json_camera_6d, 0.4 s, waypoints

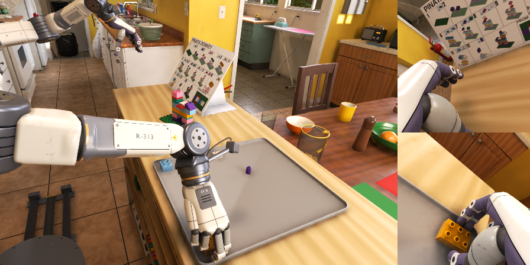R 25 233 537, -5 86 50, 42 47 -78, 40, tips 15 20 125, 23 75 126, 6 74 125, -10 40 66, -22 39 60. L -301 -348 1076, -4 87 50, -69 33 -64, 96, tips 15 12 123, 21 -106 124, 4 -106 125, -13 -107 122, -28 -104 102. Camera 495, 4 -87 -50
{"right": {"position": [0.025, 0.233, 0.537], "rotation": [0.908, -0.171, 0.382, 0.416, 0.472, -0.778], "gripper": 0.040, "thumb": [0.015, 0.020, 0.125], "index": [0.023, 0.075, 0.126], "middle": [0.006, 0.074, 0.125], "ring": [-0.010, 0.040, 0.066], "little": [-0.022, 0.039, 0.060]}, "left": {"position": [-0.301, -0.348, 1.076], "rotation": [0.721, 0.372, -0.584, -0.691, 0.334, -0.641], "gripper": 0.096, "thumb": [0.015, 0.012, 0.123], "index": [0.021, -0.106, 0.124], "middle": [0.004, -0.106, 0.125], "ring": [-0.013, -0.107, 0.122], "little": [-0.028, -0.104, 0.102]}}

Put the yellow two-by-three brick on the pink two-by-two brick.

{"right": {"position": [0.025, 0.234, 0.538], "rotation": [0.908, -0.172, 0.382, 0.416, 0.472, -0.777], "gripper": 0.034, "thumb": [0.015, 0.025, 0.125], "index": [0.023, 0.069, 0.126], "middle": [0.006, 0.069, 0.125], "ring": [-0.010, 0.040, 0.065], "little": [-0.021, 0.039, 0.060]}, "left": {"position": [-0.302, -0.348, 1.075], "rotation": [0.721, 0.372, -0.584, -0.691, 0.334, -0.641], "gripper": 0.096, "thumb": [0.015, 0.012, 0.123], "index": [0.021, -0.106, 0.124], "middle": [0.004, -0.106, 0.125], "ring": [-0.013, -0.107, 0.122], "little": [-0.028, -0.104, 0.102]}}
